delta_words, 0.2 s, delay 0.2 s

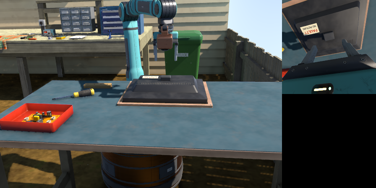R 108 268 1252, 0 100 0, 99 0 -14, 82. Base. Camera 1296, -1 33 94, 100 4 0

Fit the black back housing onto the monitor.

R up 30 tipaway 0 B500500500
